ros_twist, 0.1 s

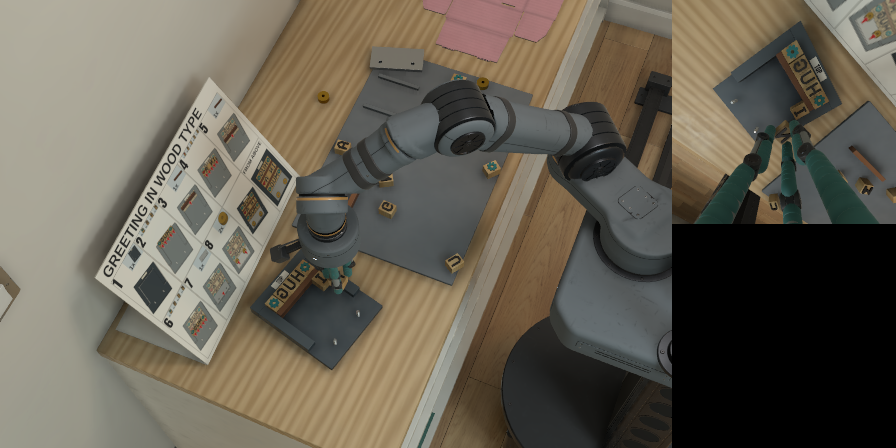R 525 208 80, -2 0 -100, 100 -7 -2, 27. Base. Camera 142 825 1644, 24 -40 -88, -91 -41 -6

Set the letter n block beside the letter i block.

twist: {linear: {x: 0.059, y: 0.064, z: -0.018}, angular: {x: 0.01, y: -0.03, z: -0.44}}
gripper: {position: 0.021}
cmd_vel: {linear: {x: 0.000, y: 0.000}, angular: {z: 0.00}}
